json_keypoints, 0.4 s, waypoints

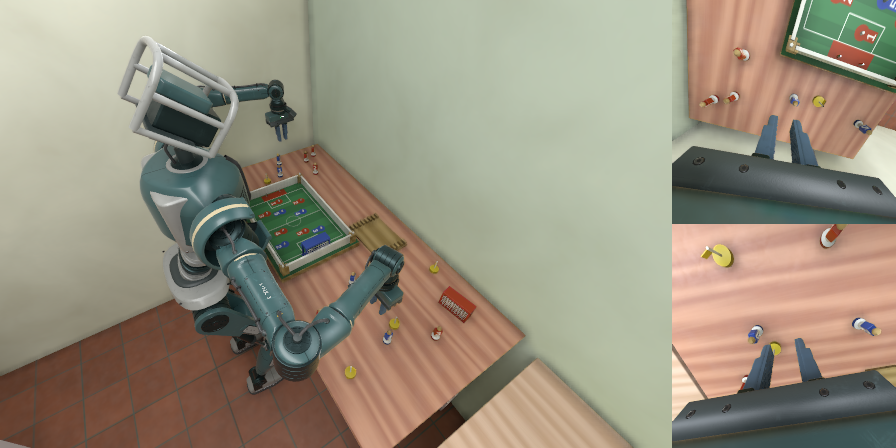R 340 -455 124, 0 0 -100, -3 100 0, 31. L 458 395 204, 0 -1 -100, -100 -6 0, 19. Base. Camera -17 -766 925, 39 58 -72, 84 -54 1
{"right": {"points": [340.1, -455.6, 243.8, 340.4, -480.8, 123.7, 339.1, -429.8, 123.8]}, "left": {"points": [458.0, 396.2, 324.1, 439.1, 393.5, 204.1, 477.9, 395.8, 204.2]}, "base": [0.0, 0.0, 0.000]}

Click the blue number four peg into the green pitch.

{"right": {"points": [343.1, -514.2, 210.6, 343.9, -540.5, 90.8, 342.2, -489.5, 90.4]}, "left": {"points": [458.1, 396.0, 324.2, 439.0, 393.4, 204.2, 478.2, 395.7, 204.3]}, "base": [0.0, -0.2, 0.000]}
